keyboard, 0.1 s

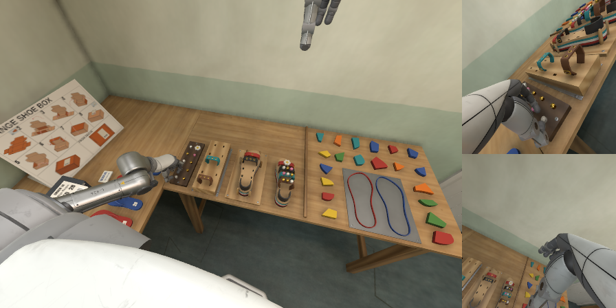R 140 140 400, 0 100 0, 41 0 91, 104, tips 9 -10 133, 25 112 135, 7 113 135, -11 113 131. L -246 742 464, 4 100 5, -61 6 -79, 9, tips 17 -33 122, 19 -69 124, 7 -47 80, -11 -44 71. Base. Head 24 52. Camera 762, 0 79 62, 100 0 0

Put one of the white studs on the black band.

L> f5 x5 thumb 0 -1 0 index 0 2 0
